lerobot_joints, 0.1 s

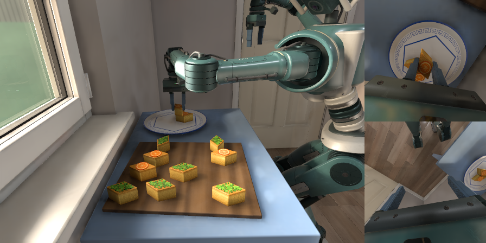R joints 134 34 -96 108 -49 97 -105, 336 -105 1068, 0 0 -100, 0 100 0, 110. L joints 89 60 -87 99 90 -92 -11, 469 311 847, 1 -1 -100, 78 63 0, 33. Torso joints 268. Base. Camera -118 964 1163, 60 -69 -40, -77 -64 -5
{"right_j1.pos": 134.0, "right_j2.pos": 34.2, "right_j3.pos": -95.7, "right_j4.pos": 108.3, "right_j5.pos": -49.5, "right_j6.pos": 96.9, "right_j7.pos": -105.2, "right_grip.pos": 100, "left_j1.pos": 89.3, "left_j2.pos": 59.8, "left_j3.pos": -86.8, "left_j4.pos": 99.3, "left_j5.pos": 90.0, "left_j6.pos": -92.1, "left_j7.pos": -11.4, "left_grip.pos": 30, "t1.pos": 267.5, "forward.pos": 0.0, "left.pos": 0.0, "turn_left.pos": 0.0}

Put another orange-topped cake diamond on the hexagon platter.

{"right_j1.pos": 134.0, "right_j2.pos": 34.2, "right_j3.pos": -95.7, "right_j4.pos": 108.3, "right_j5.pos": -49.5, "right_j6.pos": 96.9, "right_j7.pos": -105.2, "right_grip.pos": 100, "left_j1.pos": 88.6, "left_j2.pos": 60.0, "left_j3.pos": -86.9, "left_j4.pos": 99.5, "left_j5.pos": 89.5, "left_j6.pos": -91.3, "left_j7.pos": -11.5, "left_grip.pos": 28, "t1.pos": 267.5, "forward.pos": 0.0, "left.pos": 0.0, "turn_left.pos": 0.0}
